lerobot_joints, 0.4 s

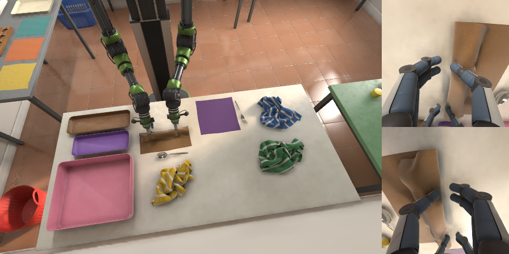R joints -20 3 79 -18 -46 -151, 522 -86 29, 0 0 -100, -100 1 0, 17, tips 0 -18 146, 12 16 146, -12 16 146. L joints -21 2 81 -19 -47 -150, 514 77 31, 0 -1 -100, 100 0 0, 17, tips 0 18 146, 12 -16 147, -12 -16 147. Torso joints 765. Base. Camera 1044 117 1057, -44 5 -90, 13 99 -1
{"right_j1.pos": -20.0, "right_j2.pos": 3.1, "right_j3.pos": 79.4, "right_j4.pos": -18.1, "right_j5.pos": -45.5, "right_j6.pos": -151.1, "right_grip.pos": 13, "right_thumb_x.pos": 0.0, "right_thumb_y.pos": -17.6, "right_thumb_z.pos": 145.6, "right_index_x.pos": 11.5, "right_index_y.pos": 16.3, "right_index_z.pos": 146.3, "right_middle_x.pos": -11.5, "right_middle_y.pos": 16.1, "right_middle_z.pos": 146.3, "left_j1.pos": -21.5, "left_j2.pos": 2.5, "left_j3.pos": 80.5, "left_j4.pos": -18.5, "left_j5.pos": -46.5, "left_j6.pos": -149.9, "left_grip.pos": 13, "left_thumb_x.pos": 0.0, "left_thumb_y.pos": 17.8, "left_thumb_z.pos": 145.6, "left_index_x.pos": 11.5, "left_index_y.pos": -16.1, "left_index_z.pos": 146.6, "left_middle_x.pos": -11.5, "left_middle_y.pos": -16.2, "left_middle_z.pos": 146.6, "t1.pos": 765.4, "forward.pos": 0.0, "left.pos": 0.0, "turn_left.pos": 0.0}

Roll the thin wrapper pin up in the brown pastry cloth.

{"right_j1.pos": -19.9, "right_j2.pos": 3.5, "right_j3.pos": 78.7, "right_j4.pos": -18.1, "right_j5.pos": -45.2, "right_j6.pos": -151.1, "right_grip.pos": 13, "right_thumb_x.pos": 0.0, "right_thumb_y.pos": -17.4, "right_thumb_z.pos": 145.6, "right_index_x.pos": 11.5, "right_index_y.pos": 16.4, "right_index_z.pos": 146.2, "right_middle_x.pos": -11.5, "right_middle_y.pos": 16.0, "right_middle_z.pos": 145.8, "left_j1.pos": -21.4, "left_j2.pos": 2.9, "left_j3.pos": 79.8, "left_j4.pos": -18.6, "left_j5.pos": -46.1, "left_j6.pos": -149.8, "left_grip.pos": 13, "left_thumb_x.pos": 0.0, "left_thumb_y.pos": 18.1, "left_thumb_z.pos": 145.8, "left_index_x.pos": 11.5, "left_index_y.pos": -15.9, "left_index_z.pos": 147.0, "left_middle_x.pos": -11.5, "left_middle_y.pos": -16.1, "left_middle_z.pos": 146.6, "t1.pos": 765.4, "forward.pos": 0.0, "left.pos": 0.0, "turn_left.pos": 0.0}
